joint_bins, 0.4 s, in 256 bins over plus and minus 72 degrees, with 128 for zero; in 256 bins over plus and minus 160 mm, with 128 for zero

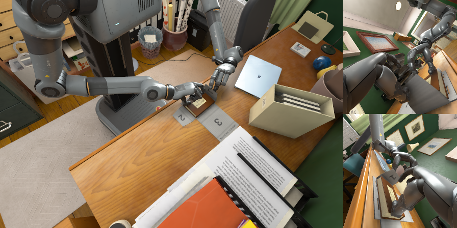R joints -11 24 -54 109 -24 -9 12, 401 77 716, 55 36 -75, 33 73 59, 38, tips 18 10 115, 27 86 118, 6 44 75, -13 41 66. L joints 2 56 -43 90 -14 58 38, 438 144 759, 31 -77 -55, 1 59 -81, 41, tips 20 -8 118, 27 -85 119, 6 -44 75, -13 -40 67. Torso joints 569. Base. Camera 567 -362 1378, -26 40 -88, 74 66 8

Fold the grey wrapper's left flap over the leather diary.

128 128 128 128 128 128 128 142 128 128 128 128 128 128 128 128 128 128 128 128 139 132 116 131 122 107 153 107 126 128 128 128 128 128 128 128 128 128 128 128 128 128 128 128
